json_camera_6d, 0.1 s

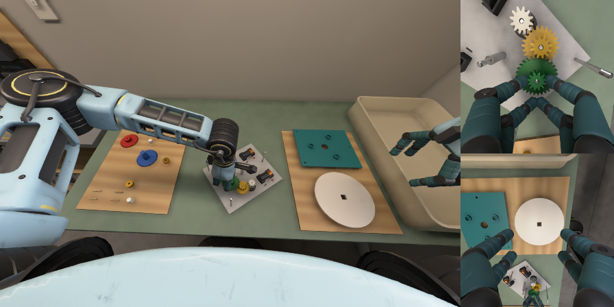R 424 29 354, 0 55 83, -4 83 -55, 64, tips 19 -40 131, 19 40 131, -19 40 131, -19 -40 131. L -17 87 524, 0 55 84, -28 80 -53, 20, tips 19 17 131, 19 -19 130, -19 -6 131, -19 5 131. Base. Camera 1351, 0 -55 -84
{"right": {"position": [0.424, 0.029, 0.354], "rotation": [0.999, 0.035, -0.026, -0.044, 0.833, -0.551], "gripper": 0.064, "thumb": [0.019, -0.040, 0.131], "index": [0.019, 0.040, 0.131], "middle": [-0.019, 0.040, 0.131], "ring": [-0.019, -0.040, 0.131]}, "left": {"position": [-0.017, 0.087, 0.524], "rotation": [0.960, 0.236, -0.150, -0.279, 0.803, -0.526], "gripper": 0.020, "thumb": [0.019, 0.017, 0.131], "index": [0.019, -0.019, 0.130], "middle": [-0.019, -0.006, 0.131], "ring": [-0.019, 0.005, 0.131]}, "base": [0.000, 0.000, 0.000]}

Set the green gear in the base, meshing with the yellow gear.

{"right": {"position": [0.424, 0.029, 0.354], "rotation": [0.999, 0.035, -0.027, -0.044, 0.833, -0.551], "gripper": 0.064, "thumb": [0.019, -0.040, 0.130], "index": [0.019, 0.040, 0.131], "middle": [-0.019, 0.040, 0.131], "ring": [-0.019, -0.040, 0.131]}, "left": {"position": [-0.017, 0.088, 0.524], "rotation": [0.960, 0.237, -0.149, -0.280, 0.803, -0.526], "gripper": 0.024, "thumb": [0.019, 0.021, 0.131], "index": [0.019, -0.021, 0.130], "middle": [-0.019, -0.009, 0.131], "ring": [-0.019, 0.008, 0.131]}, "base": [0.000, 0.000, 0.000]}
